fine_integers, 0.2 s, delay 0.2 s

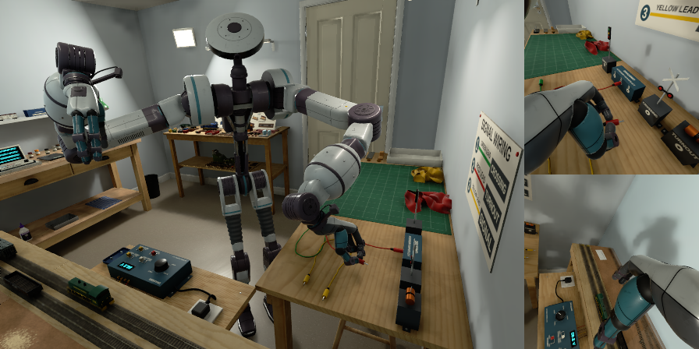R 504 -514 454, 0 0 -100, 100 0 0, 119, tips 21 -14 152, 30 130 154, 6 130 155. L 749 132 54, 52 17 -84, 49 -86 13, 0, tips 25 -45 133, 27 -71 135, 9 -56 78. Base. Camera 1325 -326 616, -89 28 -35, 32 94 -8
50399,-51419,45414,22206,22200,-57,11900,2127,-1357,15191,2995,12958,15361,573,13026,15452,74850,13195,5373,-28709,-8190,-8919,0,2480,-4493,13258,2707,-7123,13483,870,-5585,7847,0,0,0

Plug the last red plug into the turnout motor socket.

50374,-51430,45397,22208,22209,-17,11900,2125,-1353,15192,2996,12954,15362,572,13023,15453,83218,8777,4921,-27484,-11225,-9059,0,2657,-5577,12758,2907,-6117,12882,872,-5630,7886,6,4,1
